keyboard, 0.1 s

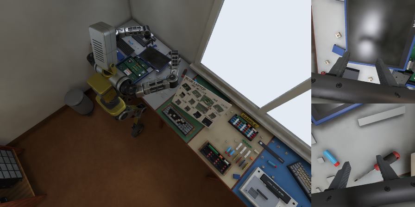R 155 1156 898, 8 99 11, 76 -13 63, 60. L -88 1147 1182, 9 99 10, -76 13 -63, 60. Base. Camera 1268, -2 91 41, 100 2 0

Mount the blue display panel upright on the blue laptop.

B -6 0 2.6
